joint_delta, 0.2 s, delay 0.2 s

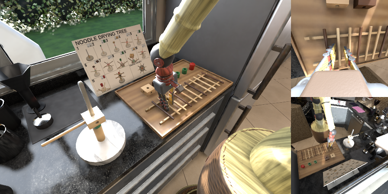R joints -11 3 39 108 -24 34 29, 467 23 38, 2 -23 -97, 5 -97 23, 28. Torso joints 254. Camera 115 404 536, 61 -43 -67, -58 -81 -1

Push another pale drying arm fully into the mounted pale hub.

R499502502498498498503472
